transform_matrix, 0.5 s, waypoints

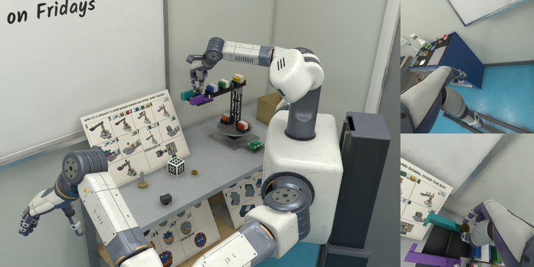R 446 -657 297, 0 0 -100, 67 -74 0, 8, tips 11 30 125, 20 63 126, 7 44 69, -10 42 61, -22 41 55. L 599 309 332, 0 0 -100, -100 0 0, 96, tips 15 12 123, 21 -106 124, 4 -106 125, -13 -107 122, -28 -104 102. Base. Camera 122 1047 1039, 16 -86 -48, -98 -19 1
right matrix: 0.744 0.668 0.000 0.446 0.668 -0.744 -0.003 -0.657 -0.002 0.003 -1.000 0.297; gripper: 0.008; thumb: 0.011 0.030 0.125; index: 0.020 0.063 0.126; middle: 0.007 0.044 0.069; ring: -0.010 0.042 0.061; little: -0.022 0.041 0.055
left matrix: 0.000 -1.000 0.000 0.599 -1.000 0.000 0.000 0.309 0.000 0.000 -1.000 0.332; gripper: 0.096; thumb: 0.015 0.012 0.123; index: 0.021 -0.106 0.124; middle: 0.004 -0.106 0.125; ring: -0.013 -0.107 0.122; little: -0.028 -0.104 0.102
base: 0.000 0.000 0.000

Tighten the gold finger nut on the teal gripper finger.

right matrix: 0.745 0.667 0.000 0.446 0.667 -0.745 -0.003 -0.657 -0.003 0.002 -1.000 0.297; gripper: 0.015; thumb: 0.018 0.026 0.124; index: 0.014 0.069 0.126; middle: 0.007 0.044 0.070; ring: -0.010 0.042 0.062
